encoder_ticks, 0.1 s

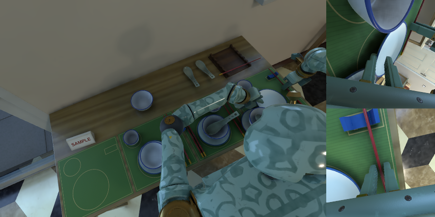R joints 130 98 -114 114 116 -101 48, 427 -495 17, 6 1 -100, 1 -100 0, 15. L joints 92 -13 -89 76 -99 50 53, 406 -303 36, -24 -75 -62, -12 -61 78, 17. Torso joints 135. Base. Camera 212 209 784, 44 -10 -89, -40 -91 -9
3524,3158,747,3350,3369,903,2595,15,3100,1895,1033,2913,925,2612,2651,17,135,0,0,2048

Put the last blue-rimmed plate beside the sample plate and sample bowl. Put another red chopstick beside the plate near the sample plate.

3524,3157,747,3349,3369,902,2595,20,3105,1890,1033,2908,926,2617,2651,17,135,0,0,2048
